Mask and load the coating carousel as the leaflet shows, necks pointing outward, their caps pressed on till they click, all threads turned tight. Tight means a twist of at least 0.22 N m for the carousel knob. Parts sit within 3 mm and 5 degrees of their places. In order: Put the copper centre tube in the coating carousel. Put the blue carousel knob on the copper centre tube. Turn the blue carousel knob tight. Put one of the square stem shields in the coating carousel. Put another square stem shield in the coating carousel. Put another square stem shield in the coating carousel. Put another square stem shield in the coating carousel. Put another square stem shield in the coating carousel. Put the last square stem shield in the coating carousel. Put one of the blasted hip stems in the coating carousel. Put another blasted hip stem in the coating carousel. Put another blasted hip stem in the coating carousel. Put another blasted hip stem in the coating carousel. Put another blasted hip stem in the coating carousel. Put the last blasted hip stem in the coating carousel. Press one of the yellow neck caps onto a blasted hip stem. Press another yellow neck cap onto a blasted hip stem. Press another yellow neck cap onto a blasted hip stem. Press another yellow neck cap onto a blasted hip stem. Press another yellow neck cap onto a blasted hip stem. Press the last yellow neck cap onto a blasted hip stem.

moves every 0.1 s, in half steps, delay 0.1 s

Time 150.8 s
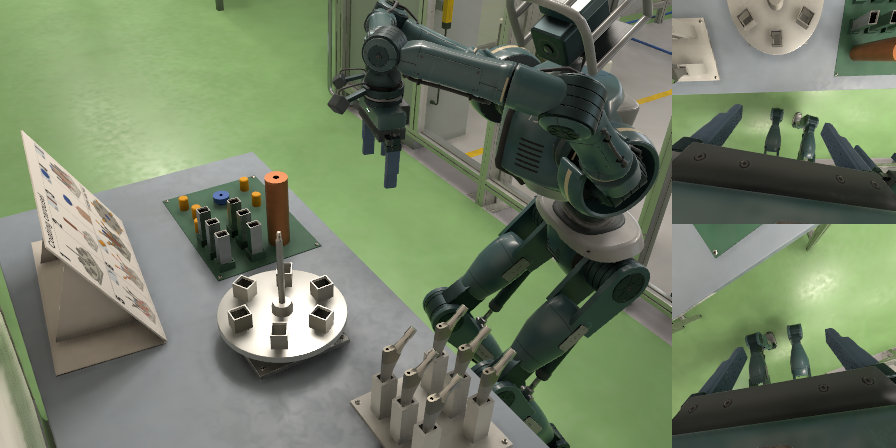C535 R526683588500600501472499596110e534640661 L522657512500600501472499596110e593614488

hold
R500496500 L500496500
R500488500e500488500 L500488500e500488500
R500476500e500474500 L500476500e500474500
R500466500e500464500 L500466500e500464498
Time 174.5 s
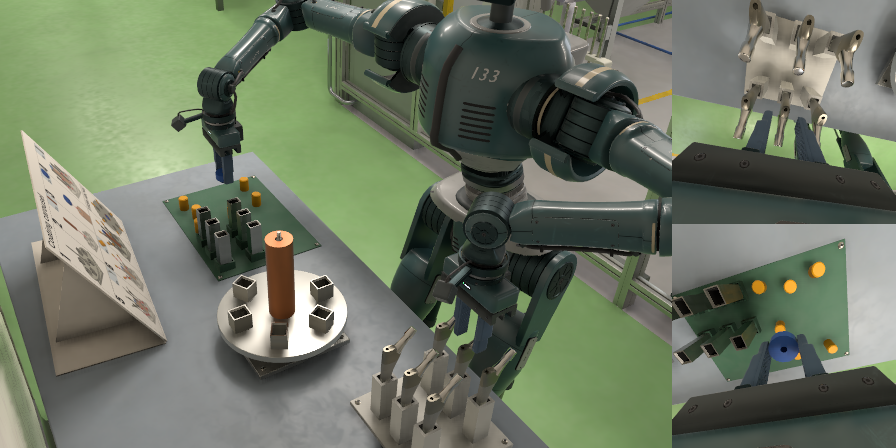C535 R445698573500600501450499587036e481624636 L555687437499600500448499586033e624614413

R537460408500476500500
R537462406500476500500e451490446
R537464406500474498500e451486436
R537464408500476498500e455486432
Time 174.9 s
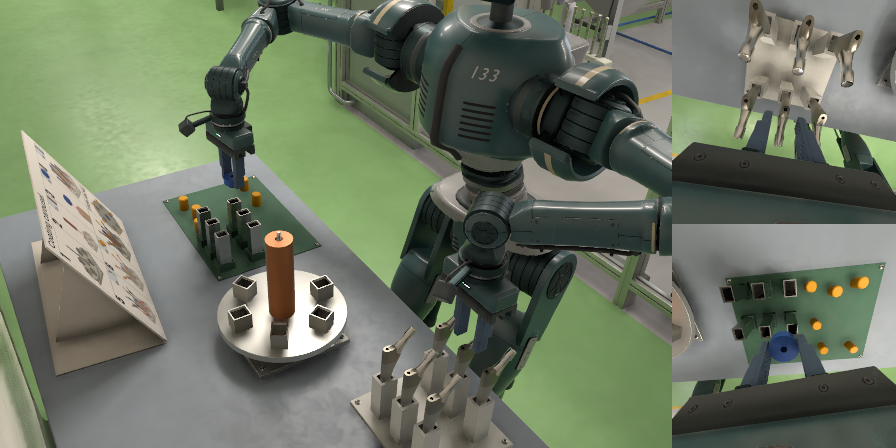C535 R452689553500600501435499576036e472623626 L555687437499600500448500586033e624614413

R537464408500476500500e459484426
R537464406498476500500
R537462408500476500500
R537462408500476500500
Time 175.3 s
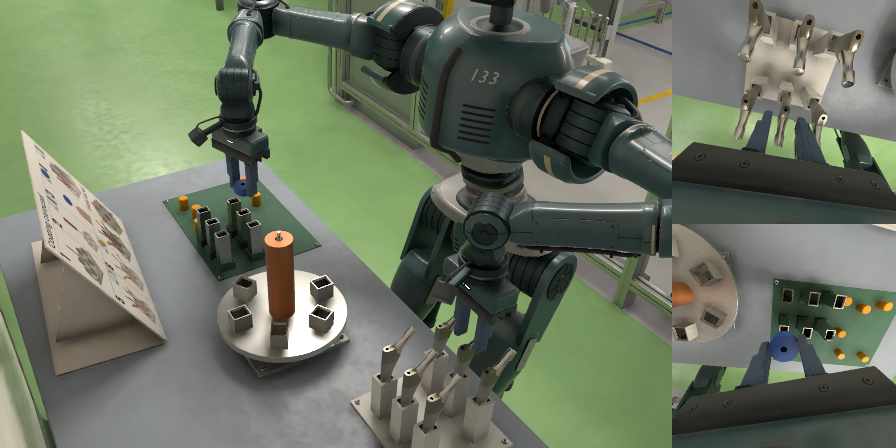C535 R460682533500600501422500563036e463620609 L555687437499600500448499586033e624615413

R537464408498474500500
R537464408498474498500
R537464408500476498500
R537464408500476500500
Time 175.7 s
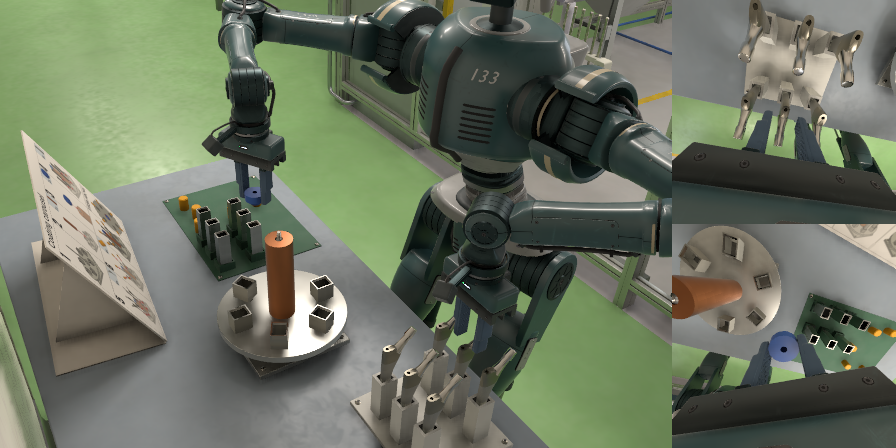C535 R468673513500600501411500546036e457616589 L555687437499600500448500586033e624615413

R537462408498476500500e505474402
R537464410498476500500
R535470414500478500500
R529488428500482500500
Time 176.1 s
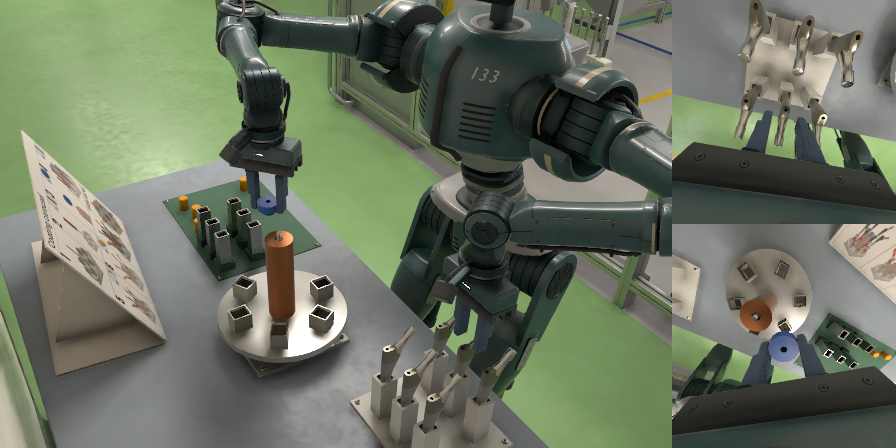C535 R476666493500600501404500529036e458611568 L555687437499600500448500586033e624614413

R520504448498486500500
R510510474
R502508494
hold
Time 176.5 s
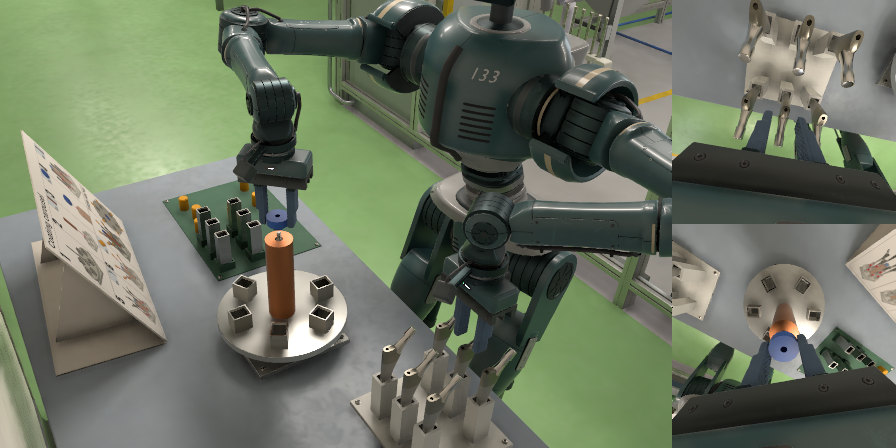C535 R480666483500600501402500522036e461611555 L555687437499600500448500586033e624614413

hold
R500500500
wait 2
R500504500
R500508500
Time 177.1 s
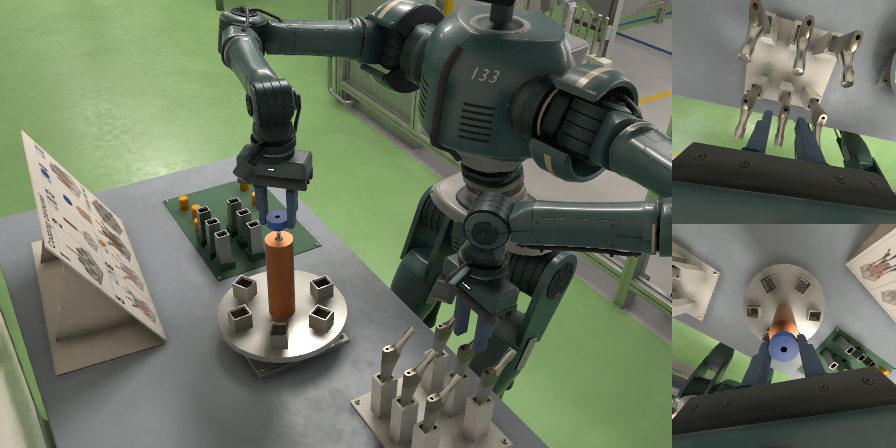C535 R480666483500600501402500522036e461612556 L555687437499600500448499586033e624614413

R500510500
R500510500500500502500
R500510500
R500508500
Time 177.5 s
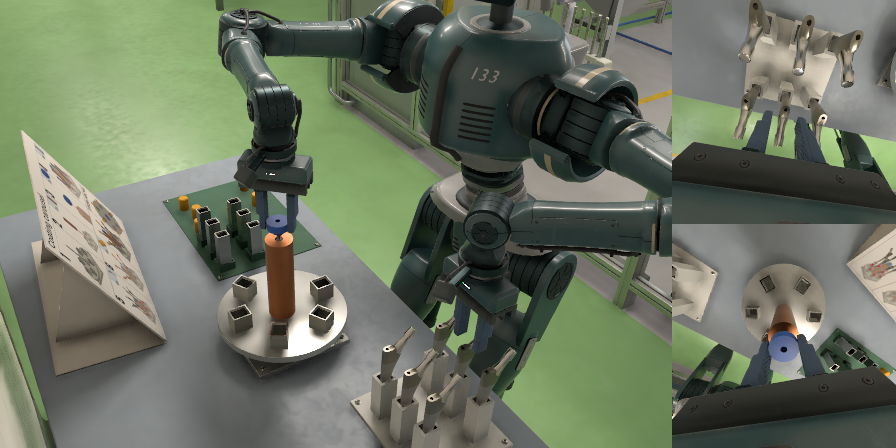C535 R480669483500600501402499522036e461613555 L555687437499600500448499586033e624614413

R500510500
R500510500
R500510500
R498510500
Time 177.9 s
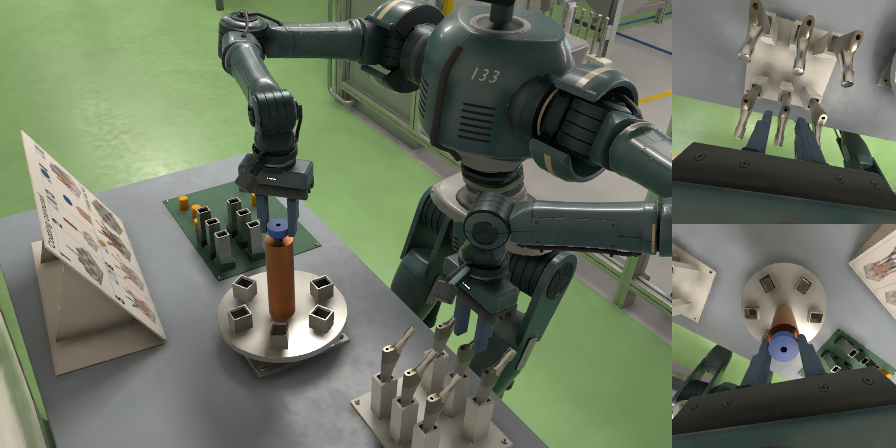C535 R480671483500600501402500522036e460614555 L555687437499600500448499586033e624614413

hold
hold
R498506500500546500500
R498506500500592500500
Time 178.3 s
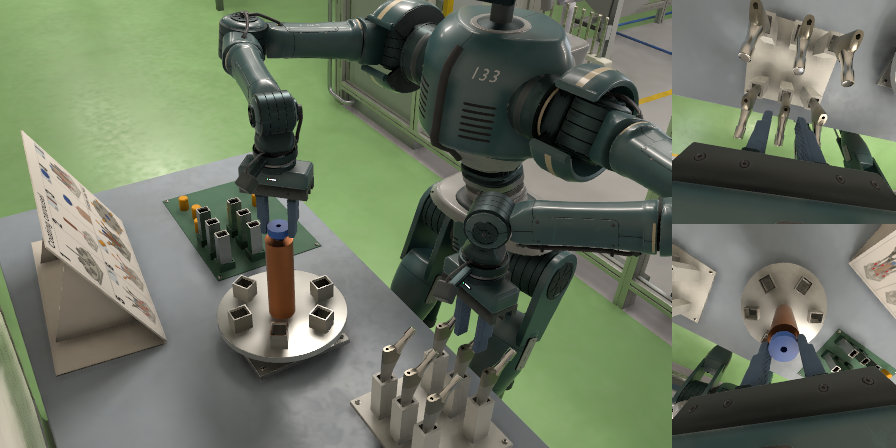C535 R480671483500600501403500526036e460614555 L555687437499600500448499586033e624614413

R498506500500610500500
R498506500500612500500e502488498
R498506500500610500500
R498506500500610500500
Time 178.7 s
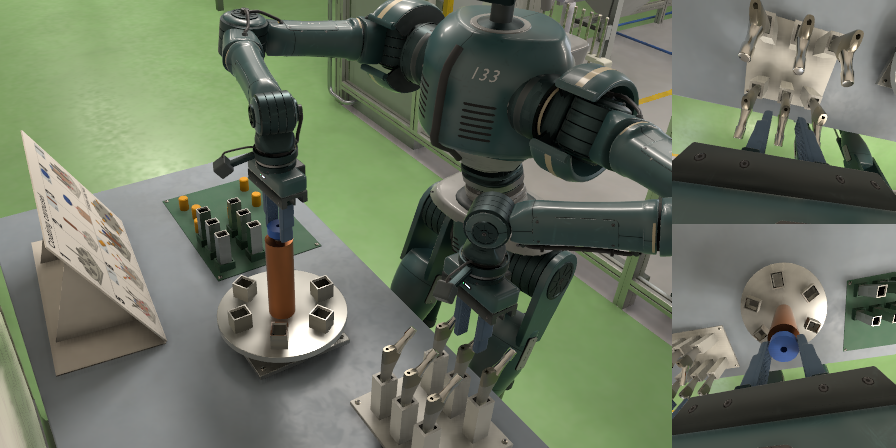C535 R481671483500600501452499588036e461612555 L555687437499600500448499586033e624614413

R498506500500612500500
R496506502500612500500
R496506502500610500500
R498506502500612500500
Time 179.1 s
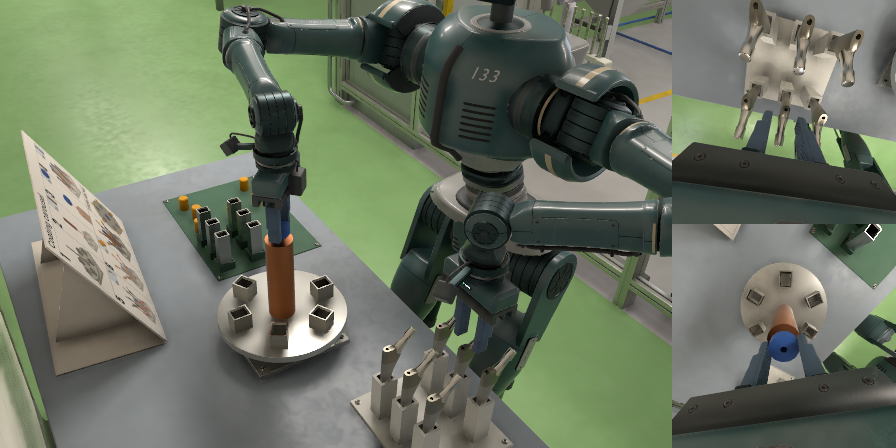C535 R481671483500600500533500594036e461611555 L555687437499600500448499586033e624614413

R498506502500612500500e502488500
R498506502500610500500
R498506502500610500500
R498506502500612500500
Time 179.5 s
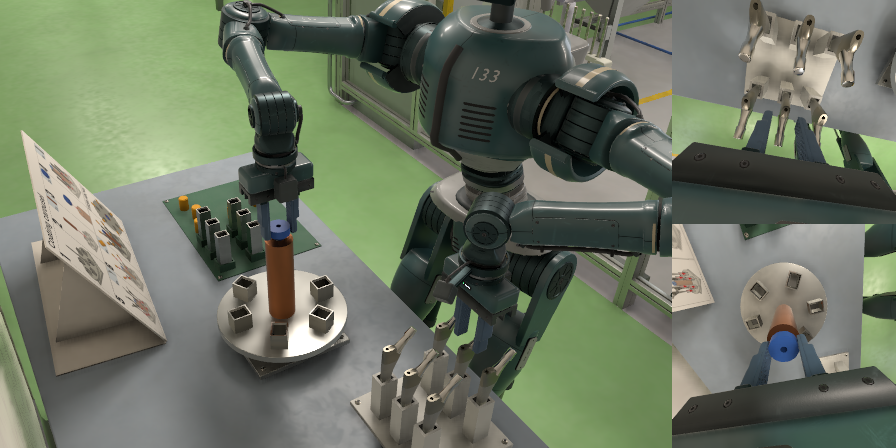C535 R480671483500600500592500540036e461609555 L555687437499600500448499586033e624614413

R498506504500612500500
R498506504500612500500
R500506502500610500500e504484498
R500506502500610500500
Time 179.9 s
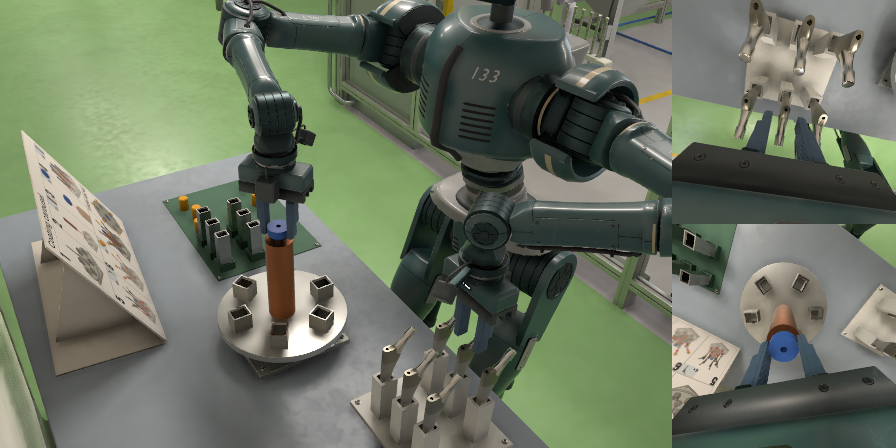C535 R480671483500600500591500458036e462607555 L555687437499600500448499586033e624614413

R500506502500612500500
R500506502500612500500
R500504502500610500500
R500504502500610500500
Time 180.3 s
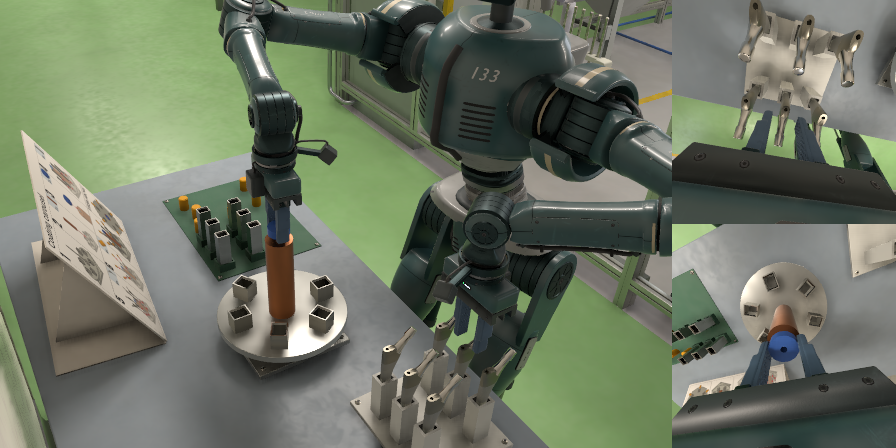C535 R480671483500600500530500405036e462604555 L555687437499600500448499586033e624614413

R500504502500610500500
R500504500500610500500e506482498
R500504500500612500500
R500504500500604500500
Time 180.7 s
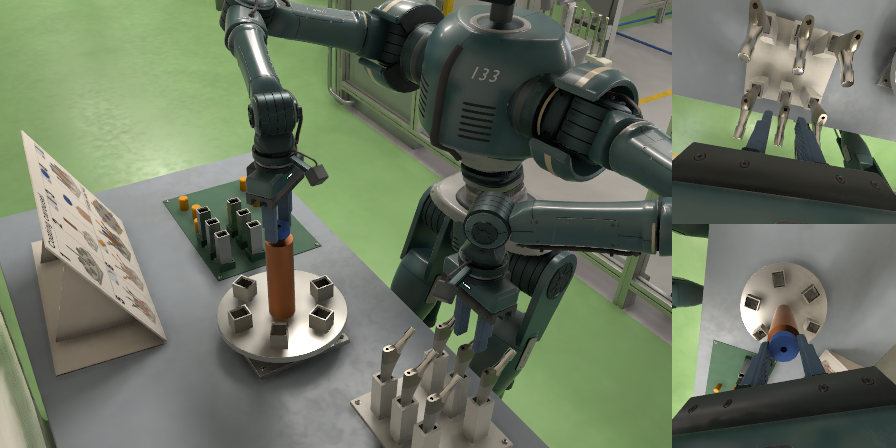C535 R480671483500600501450500413036e463601555 L555687437499600500448499586033e624614413

R500504500500564500500
R500504500500524500500
hold
hold
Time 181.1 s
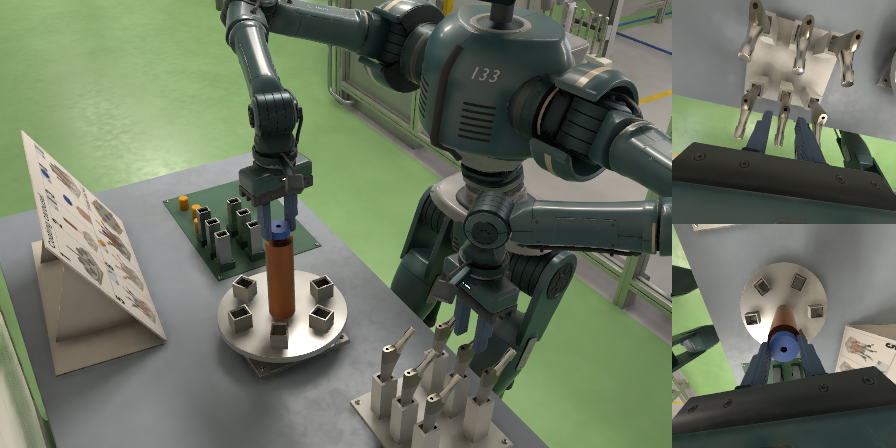C535 R480671484500600501420500439036e464599554 L555687437499600500448499586033e624614413

R500504498500500500510
hold
R500504500
hold
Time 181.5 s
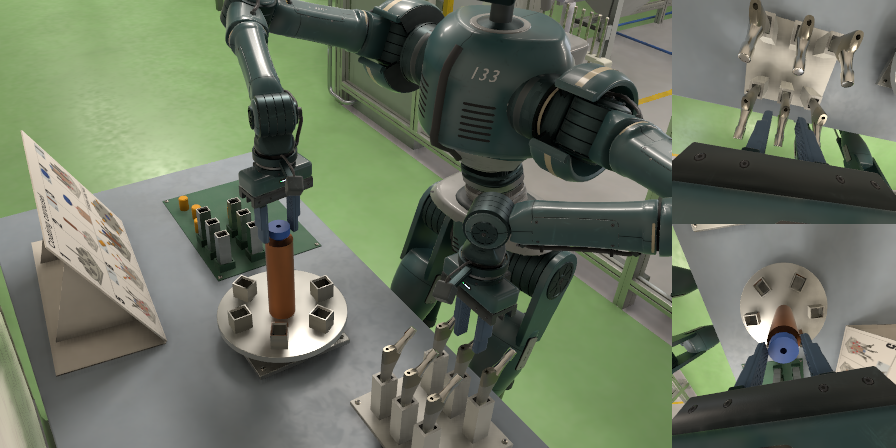C535 R480672483500600501420500439046e464599554 L555687437499600500448499586033e624614413

R500500500500492500500
R500500500500454500500
R500500500500412500500
R500500500500394500500
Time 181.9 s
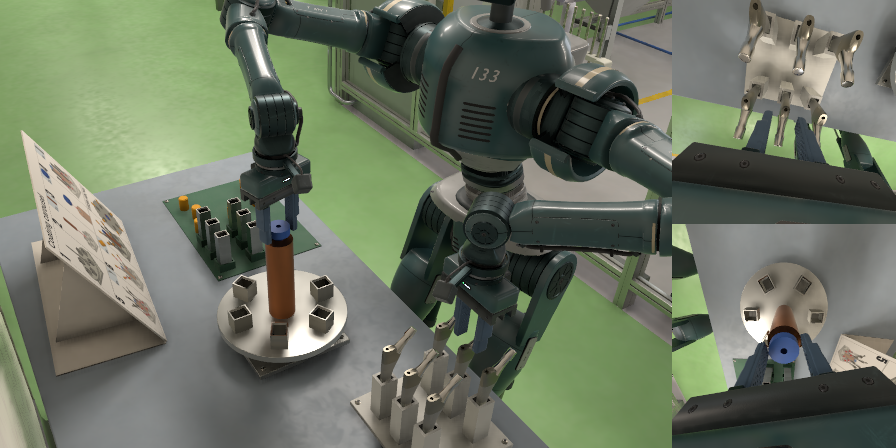C535 R480672483500600501437501422046e464600554 L555687437499600500448499586033e624614413

R500500500500392500500
R500500500500390500500e496510504
R500500500500390500500
R500500500500392500500
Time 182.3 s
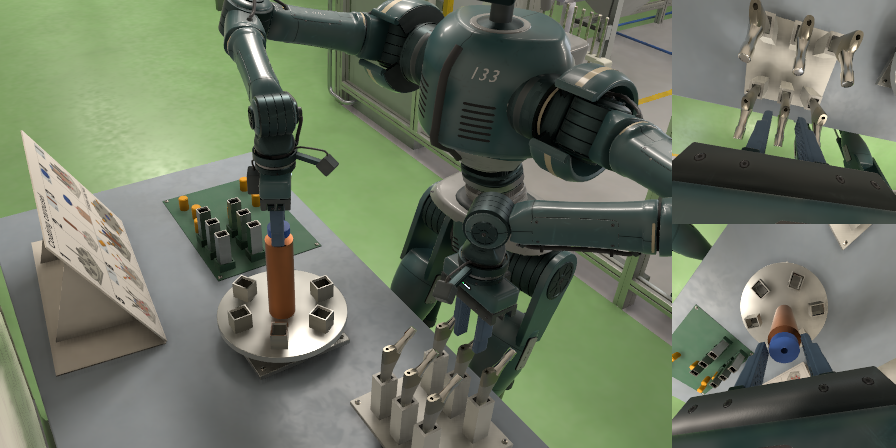C535 R480672483500600501515501401046e463603555 L555687437499600500448499586033e624614413

R500500500500390500500
R500500500500390500500
R500500500500392500500
R500500500500390500500e498506502
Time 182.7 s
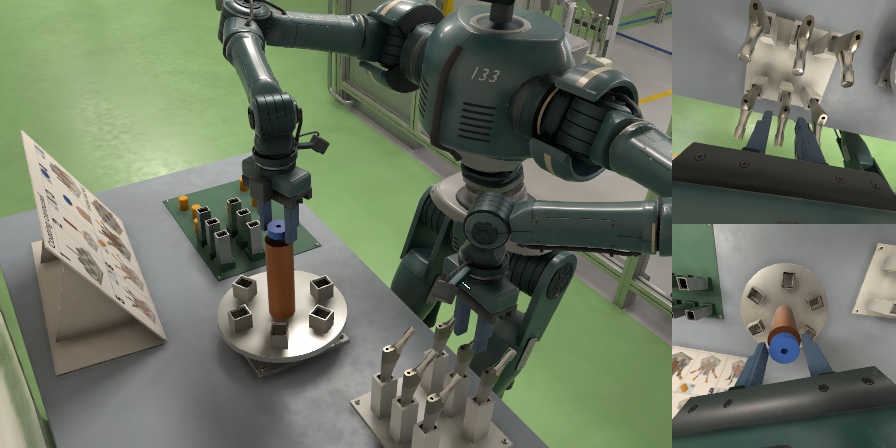C535 R480672483500600501583500444046e462606555 L555687437499600500448499586033e624614413

R500500500500390500500
R500500500500390500500
R500502500500390500500
R500500500500392500500
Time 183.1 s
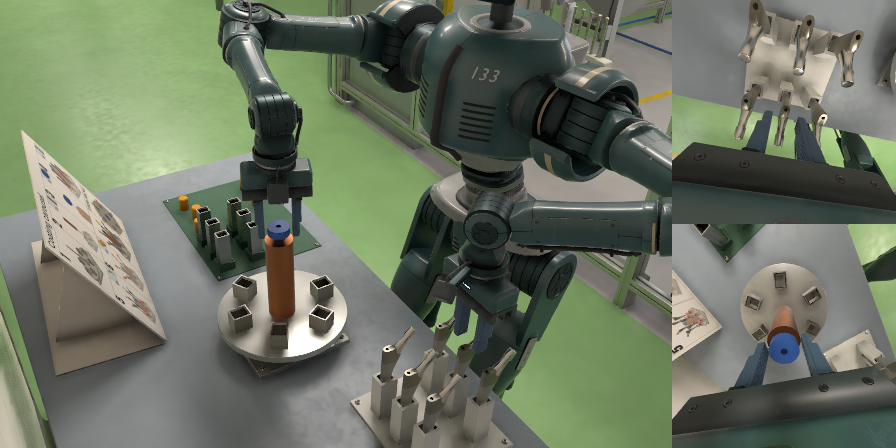C535 R480672483500600500597500525046e461608555 L555687437499600500448499586033e624614413

R500500502500392500500
R500500500500390500500e500504498
R500500500500390500500
R500500500500390500500
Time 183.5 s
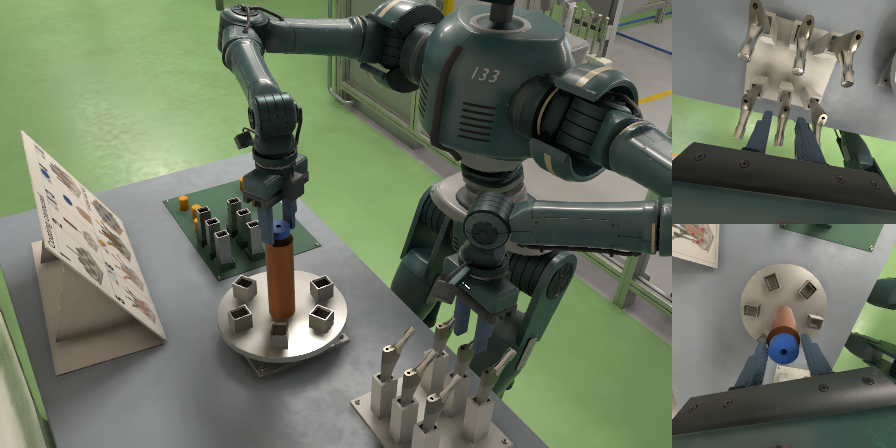C535 R480672483500600500547500588046e461611555 L555687437499600500448499586033e624614413

R500500500500390500500
R500500500500392500500
R500500500500392500500
R500500500500390500500e500504498
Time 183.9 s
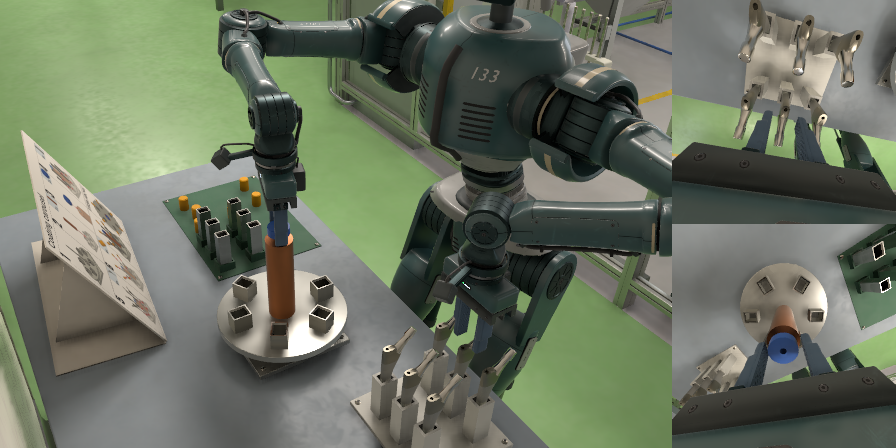C535 R480671483500600500467500594046e461613555 L555687437499600500448499586033e624614413

R500502500500390500500
R500502500500390500500
R500500500500398500500
R500500500500436500500
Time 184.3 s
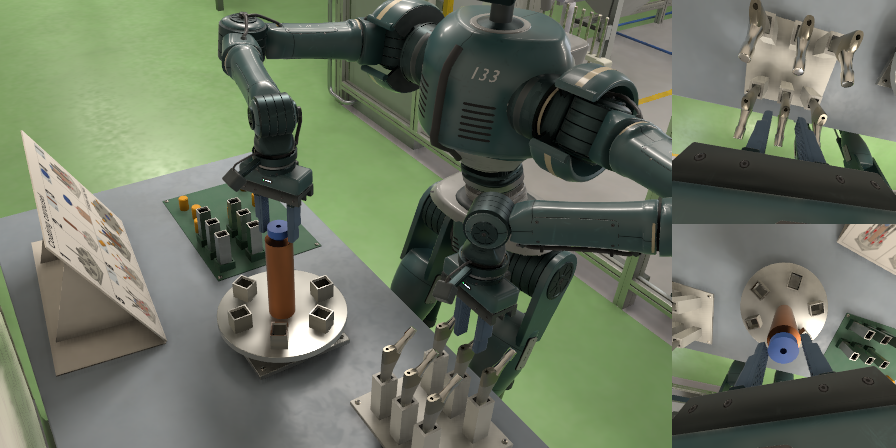C535 R480672483500600500408500539046e460614556 L555687437499600500448499586033e624614413

hold
hold
R500500500500500502460
R500500500500500500460
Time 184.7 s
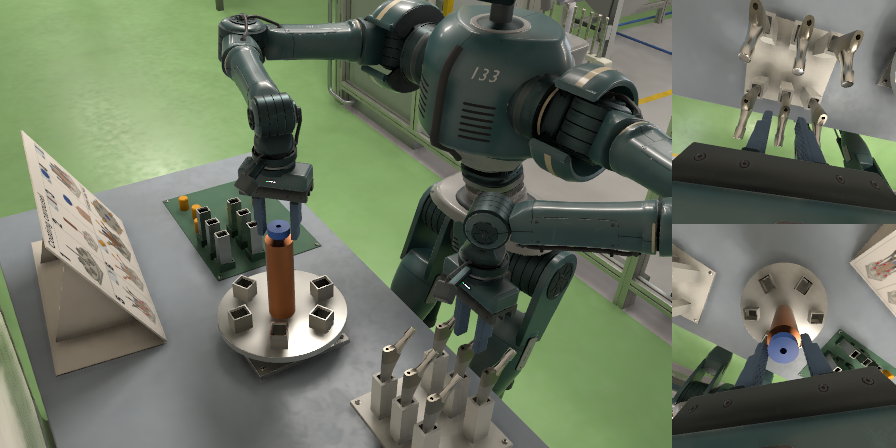C535 R480672483500600500402500522046e460615556 L555687437499600500448499586033e624614413

R500498500500500500460
R498498500500500500463
R498498500500508500500
R498498500500546500500e502488498
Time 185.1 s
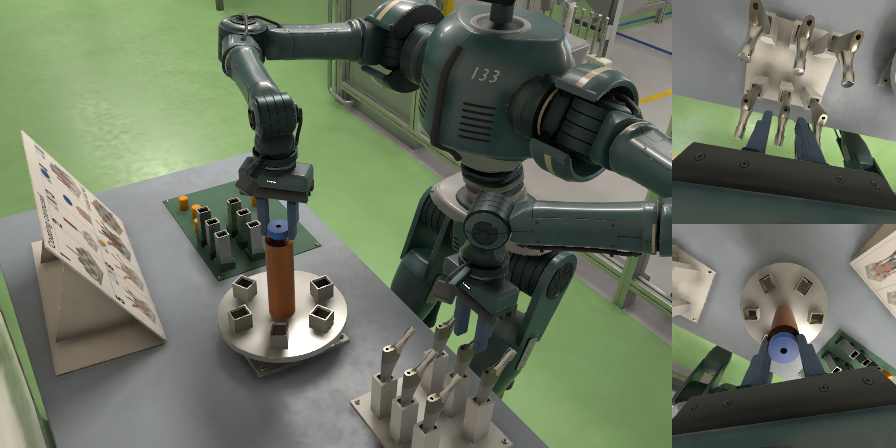C535 R480672483500600500403500522036e460615555 L555687437499600500448499586033e624614413

R498498500500588500500
R498498500500608500500
R498498500500610500500
R498498500500612500500
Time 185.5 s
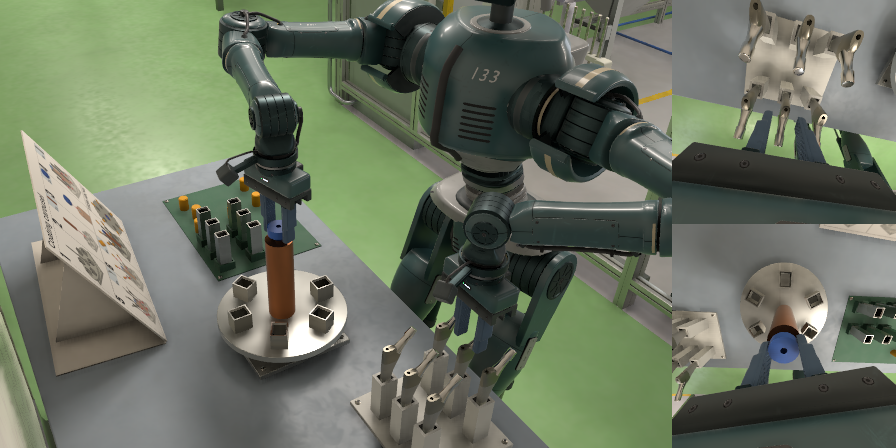C535 R481672483500600500435500576036e460613555 L555687437499600500448499586033e624614413

R498498500500612500500
R498498500500612500500
R498498502500612500500e502486500
R498498502500612500500
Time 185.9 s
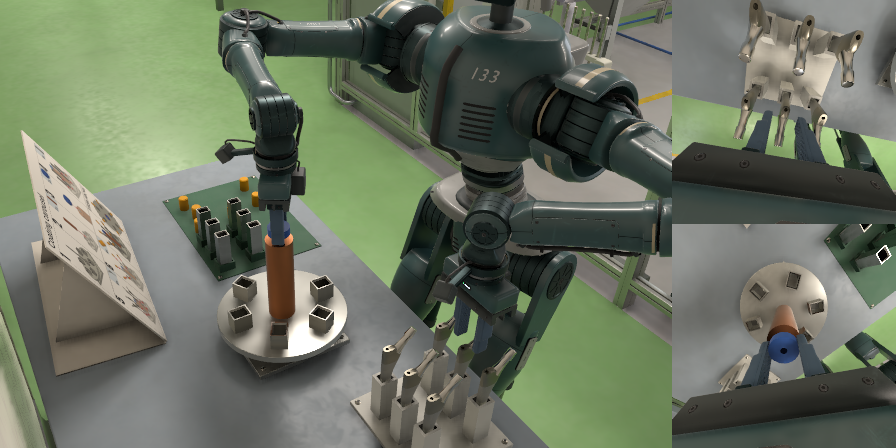C535 R481672483500600501513499599036e461612555 L555687437499600500448499586033e624614413

R498498502500612500500 L500500500
R498498502500612500500
R498498502500612500500
R498498502500612500500
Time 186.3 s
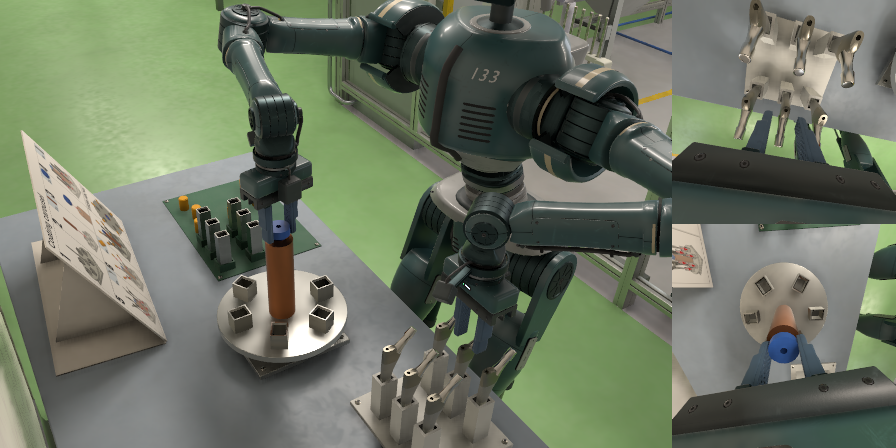C535 R480672483500600501582500557036e461610555 L555687437499600500448499586033e624614413

R498498502500610500500e502484502
R498498502500610500500
R498498502500612500500
R500498502500612500500
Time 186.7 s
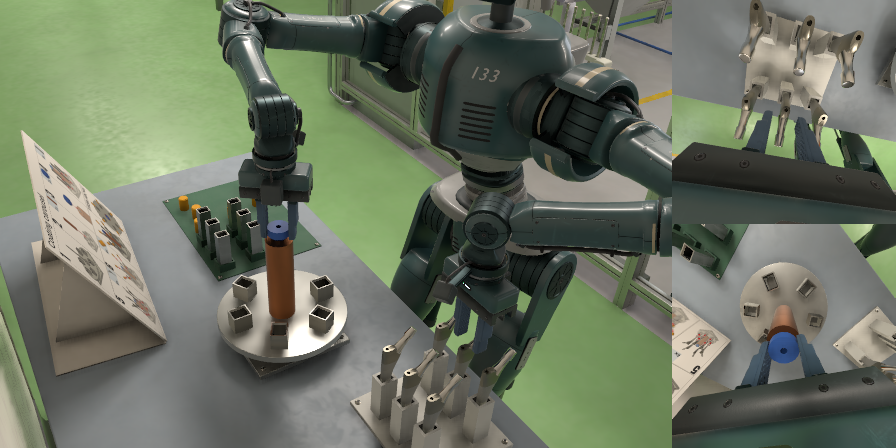C535 R480672483500600501598500478036e461608555 L555687437499600500448499586033e624614413

R500498502500610500500
R500498502500610500500
R500498502500612500500e506478498
R500496502500610500500
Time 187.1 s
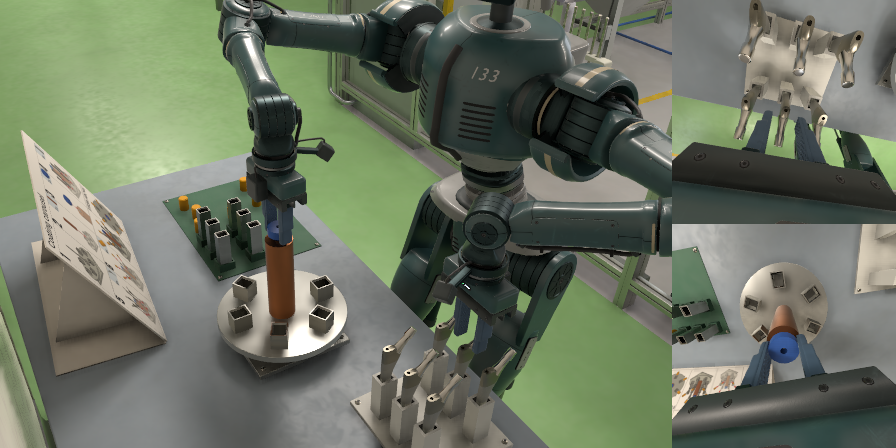C535 R480672483500600500549500413036e462606555 L555687437499600500448499586033e624614413

R500496502500610500500
R500496502500610500500
R500496500500610500500
R500496500500610500500
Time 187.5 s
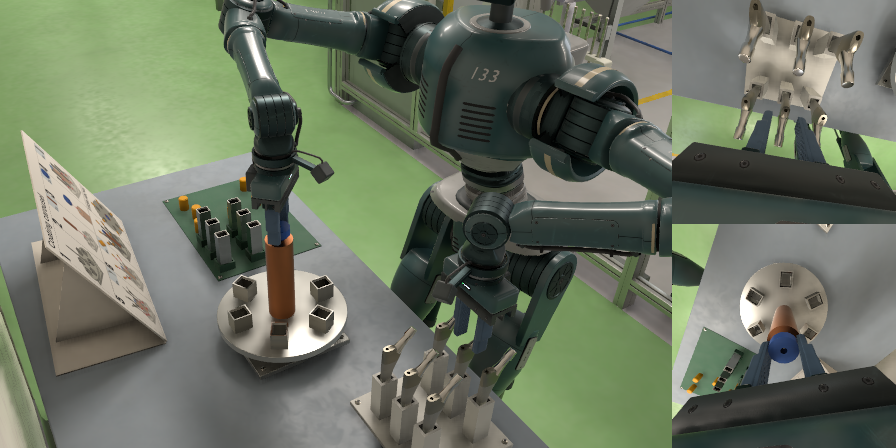C535 R480672483500600500468500405036e463602555 L555687437499600500448499586033e624614413

R500496500500602500500
R500496500500564500500
R500496500500522500500
hold
